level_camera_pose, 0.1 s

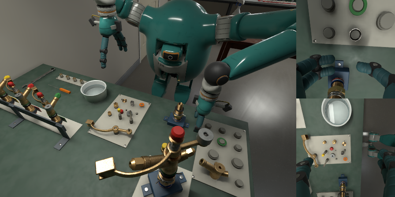R -132 290 558, 0 100 1, 38 -1 93, 126, tips 0 -75 146, 12 74 147, -12 74 147. L 204 480 369, 0 100 0, -38 0 -93, 37, tips 0 28 129, 12 -26 130, -12 -26 131. Base. Camera 537, 1 69 73, 100 -2 0
R467573390500600501538499593126t500500500i500500500m500500500 L551620342500600500462500407037t500500500i500500500m500500500 B500500500

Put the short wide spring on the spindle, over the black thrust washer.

R467572390500600501538499593126 L559625335500600500462500407037m500499500
